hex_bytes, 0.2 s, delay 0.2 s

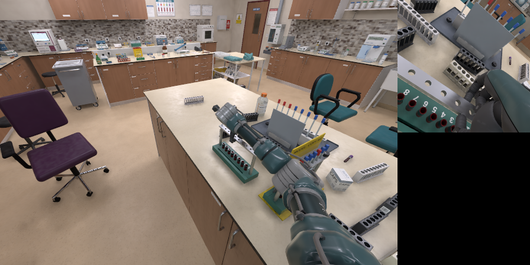R 193 502 624, 0 100 3, 87 -1 50, 9, tips 18 29 107, 18 63 108, 6 45 63, -10 43 56, -22 42 51. Base. Head -29 35. Camera 656, 0 58 81, 100 0 0

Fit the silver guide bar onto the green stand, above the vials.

800800800800800800FFF7F67C980F7F5840827800800800800800800800800800800800800800800
